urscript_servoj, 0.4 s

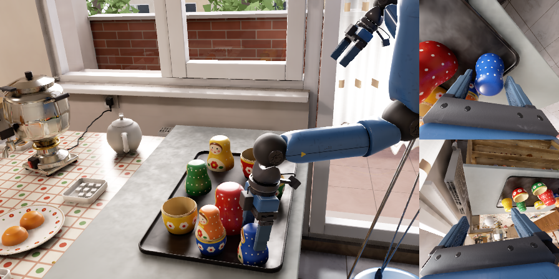R joints 23 -9 141 35 -109 -44, 408 -223 330, 47 39 -79, -64 77 0, 94. L joints 50 -8 99 0 -81 4, 300 483 70, 11 14 -98, -81 58 0, 73. Torso joints 791. Base. Camera -122 1113 676, 59 -69 -42, -77 -63 -5
servoj([0.4044, -0.1520, 2.4585, 0.6154, -1.9001, -0.7732]) # right
rq_move(0) # right
servoj([0.8789, -0.1320, 1.7233, -0.0075, -1.4165, 0.0691]) # left
rq_move(58) # left
set_torso([0.791])
set_base([0.000, 0.000, 0.0000])

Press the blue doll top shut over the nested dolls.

servoj([0.8789, -0.1316, 1.7136, -0.0076, -1.4056, 0.0690]) # left
rq_move(166) # left
set_base([0.000, 0.000, -0.0002])
